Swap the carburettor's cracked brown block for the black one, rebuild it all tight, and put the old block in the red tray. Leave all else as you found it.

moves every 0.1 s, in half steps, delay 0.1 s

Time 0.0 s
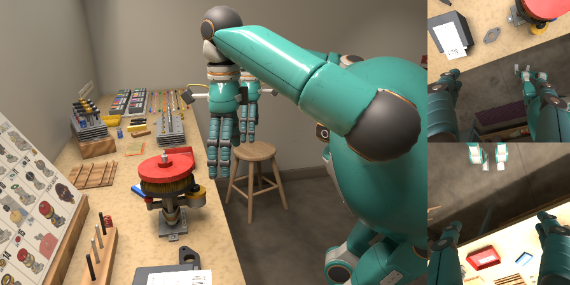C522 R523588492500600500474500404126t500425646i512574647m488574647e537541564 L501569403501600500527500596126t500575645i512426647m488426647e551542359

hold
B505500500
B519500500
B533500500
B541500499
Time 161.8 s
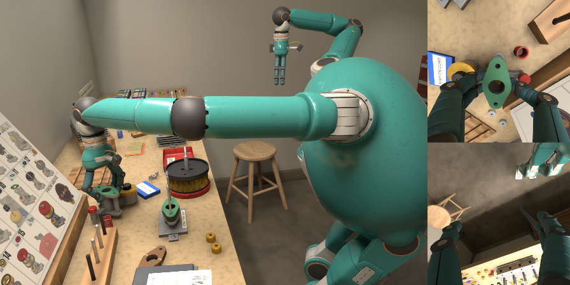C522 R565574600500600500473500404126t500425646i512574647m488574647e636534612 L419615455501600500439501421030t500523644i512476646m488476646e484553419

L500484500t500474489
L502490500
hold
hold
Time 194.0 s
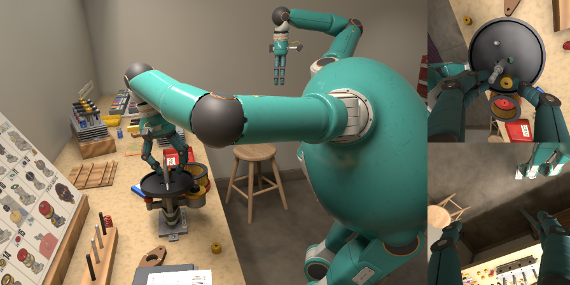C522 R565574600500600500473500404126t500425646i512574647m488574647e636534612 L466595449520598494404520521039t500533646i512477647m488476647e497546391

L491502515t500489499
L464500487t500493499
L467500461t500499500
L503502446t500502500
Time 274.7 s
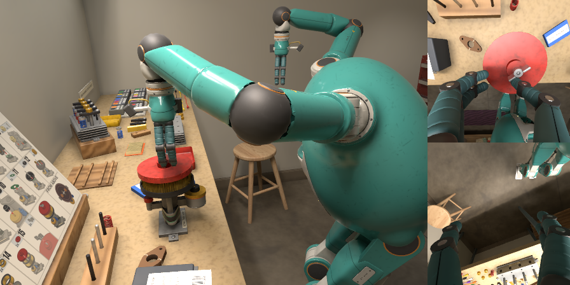C522 R565574600500600500473500404126t500425646i512574647m488574647e636534612 L467580430501600499493501600037t500529646i512475646m488474646e514540375

L455502501499486502500
L461504526500486500500
L484502541500486500500t500501501
L509500545500488500500e481494521
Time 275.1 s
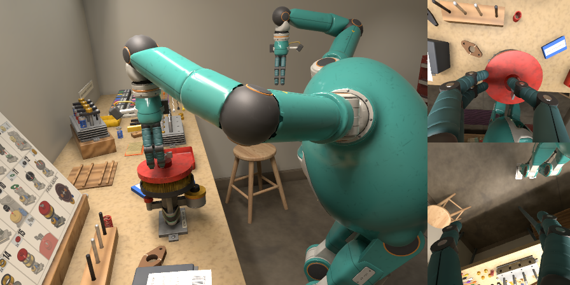C522 R565574600500600500473500404126t500425646i512574647m488574647e636534612 L460581434501600499482501598032t500523644i512475646m488474646e508541380

L531500533498488500500t500504501e501488504
L545500515500488500500t500504501e515492488
L543500489500488500500t500504501
L533500469500488500500
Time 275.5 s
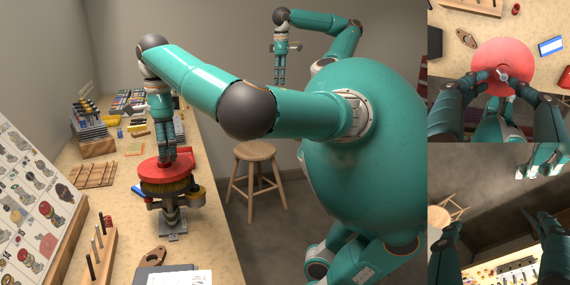C522 R565574600500600500473500404126t500425646i512574647m488574647e636534612 L468580437500600499474501596037t500528646i512475646m488474646e511540379

L512502460500488498500
L490502459500488498500
L468502473500488500500t500496499
L452502490500486502500t500496499
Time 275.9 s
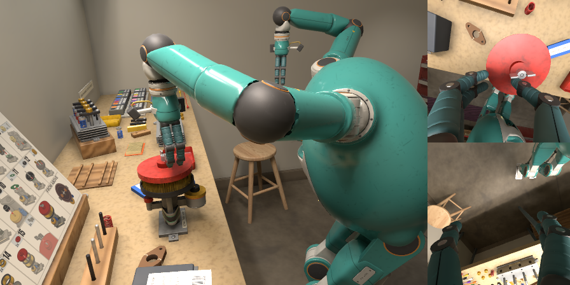C522 R566574600500600500473500404126t500425646i512574647m488574647e636534612 L468580430500600499466501594036t500528646i512475646m488474646e515540375

L457504517500486500500
L475502537498486500500
L499500546498486500500
L521500542500486500500t500503501
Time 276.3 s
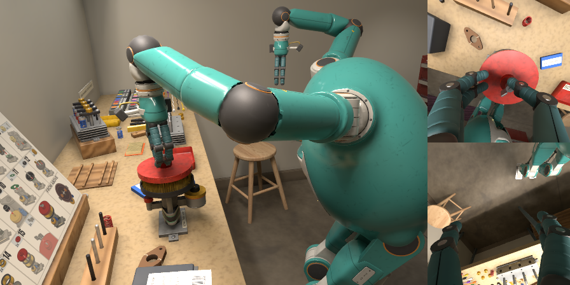C522 R565574600500600500473500404126t500425646i512574647m488574647e636534612 L462581436501600499456501590032t500524645i512475646m488474646e508541380

L539500523500488500500t500504501
L546500501500488500500t500504501
L537500476500488500500
L521500462500488500500
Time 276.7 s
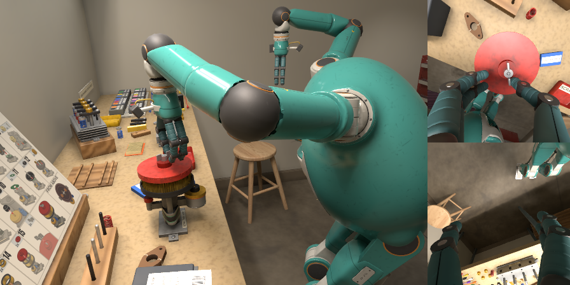C522 R565574600500600500473500404126t500425646i512574647m488574647e636534612 L470581437500600499447501585039t500530646i512475646m488474646e512540377

L496500460500488500500t500497499
L473502468500488500500t500496499
L454502483500486500500t500496499
L452504506500486500500
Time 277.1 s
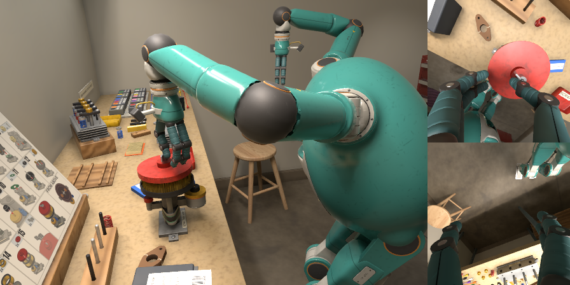C522 R565574600500600500473500404126t500425646i512574647m488574647e636534612 L467581431501600499440501580034t500525645i512475646m488474646e514540375

L469502531500486500500e470496528
L491500546500486500500
L515500544498488500500t500503501
L535500530500488500500t500504501
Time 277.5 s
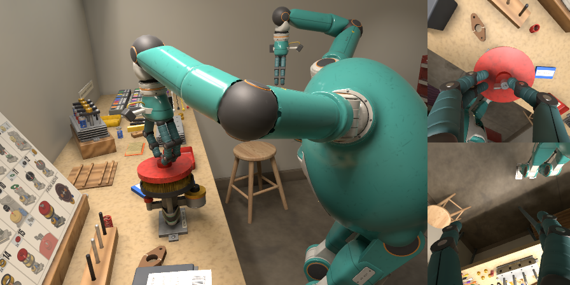C522 R565574600500600500473500404126t500425646i512574647m488574647e636534612 L465581438500600499432501574033t500524645i512475646m488474646e509540380

L543500508500488500500t500504501
L542500485500488500500
L527500468500488500500
L506500459500488500500t500497500
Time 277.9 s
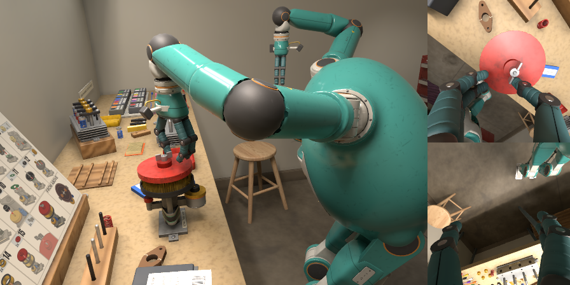C522 R565574600500600500473500404126t500425646i512574647m488574647e636534612 L472581437500600499426501567040t500531646i512475646m488474646e513539376

L480502464500488500500t500495499
L458504472498484500500
L454504497500486498500t500498500
L461502524500486500500
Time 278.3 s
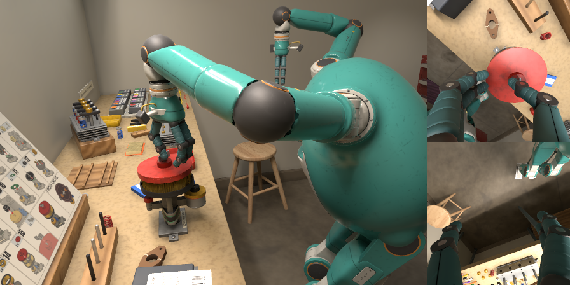C522 R565574599500600500473500404126t500425646i512574647m488574647e636534612 L467581432501600499420501560032t500523645i512475646m488474646e513540376

L482500542500486500500t500503501
L506500546500488500500t500505501
L527500534500488500500t500505501
L536502520500490500500
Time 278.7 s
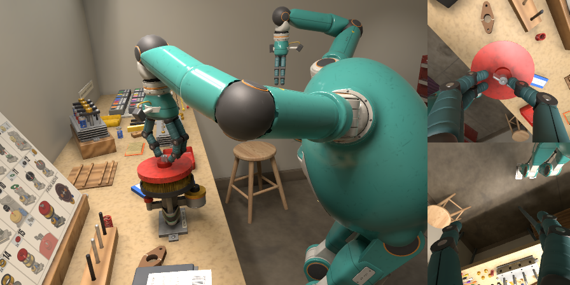C522 R565574600500600500473500404126t500425646i512574647m488574647e636534612 L467581440501600499415501552036t500527646i512475646m488474646e508540381

L499504504500494500500t500501500
L459504494
L459504494t500499499
Lt500498499
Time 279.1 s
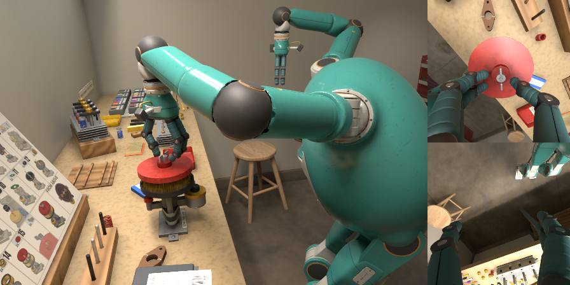C522 R565574600500600500473500404126t500425646i512574647m488574647e636534612 L463582441501600499413501550037t500528646i512475646m488474646e506541382

hold
L502500500t500499500
Lt500497500i500504500m500503500
Lt500496500i500505500m500504500
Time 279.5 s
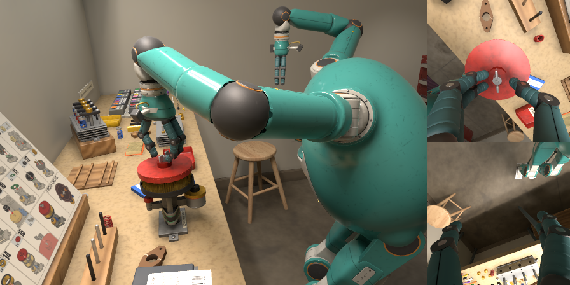C522 R565574600500600500473500404126t500425646i512574647m488574647e636534612 L463582440501600499413501550034t500526645i512475646m488474646e506541382

Lt500496500
Lt500496500i500505500m500504500
Lt500496500i500505500m500504500
Lt500496500i500505500m500504500
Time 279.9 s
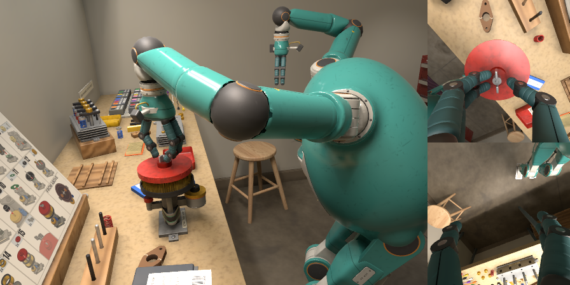C522 R565574600500600500473500404126t500425646i512574647m488574647e636534612 L463582440501600499413501550024t500521645i512481646m488479646e506541382

Lt500496500i500505500m500504500
Lt500496500i500505500m500504500
Lt500496500i500505500m500504500
Lt500496500i500505500m500504500
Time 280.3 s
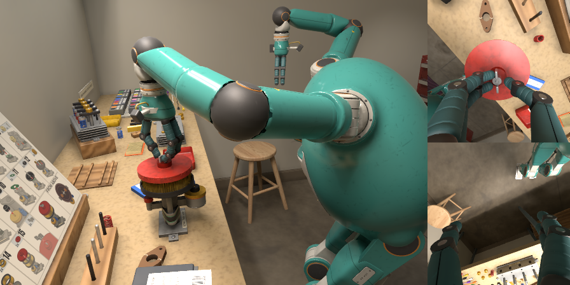C522 R565574600500600500473500404126t500425646i512574647m488574647e636534612 L463582440501600499413501550015t500517645i512486647m488484646e506541382

Lt500496500i500501500m500504500
Lt500496501m500504501
Lt500496500i500499499m500504500
Lt500501500m500505500
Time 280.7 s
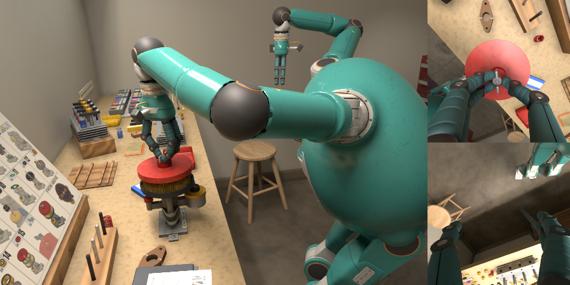C522 R565574600500600500473500404126t500425646i512574647m488574647e636534612 L463582440501600499413501550009t500513646i512486647m488488647e506541382

Lt500496498i500505498m500503498
Lt500487494i500512496m500510496
Lt500483492i500514495m500512494
hold
L500500498500498500500i500513495
L500500498500488500500t500485493i500514495
L500500498500488500500m500511495
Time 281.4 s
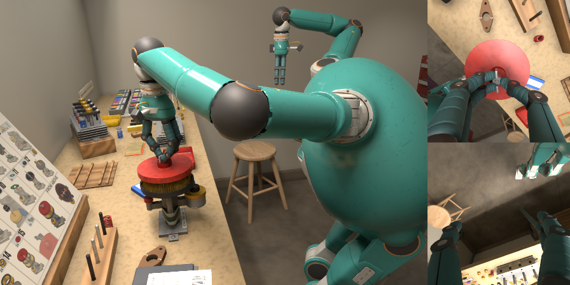C522 R565574600500600500473500404126t500425646i512574647m488574647e636534612 L463582441501600499412501548005t500511645i512488646m488490646e506541382

L500500500500524500500t500483492i500514494m500512495e504492499
L500500500500568500500t500485493i500512495m500510496
L500500500500596500500t500484492i500514494m500511495
L502500500500608500500t500483492i500516493m500512495
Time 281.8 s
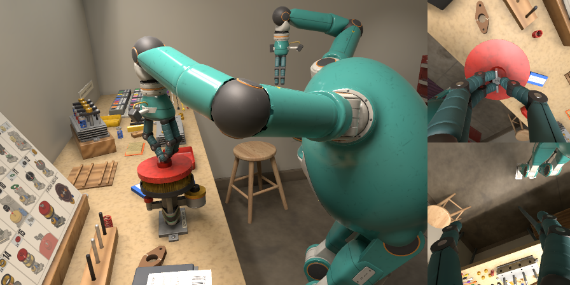C522 R565574600500600500473500404126t500425646i512574647m488574647e636534612 L463582441501600499430501572004t500510644i512488646m488490646e506540382

L502500500500612500500t500481490i500518492m500514494
L500500500500610500500t500480489i500519491
L500500500500604500500
L500500498500594500500e501502498
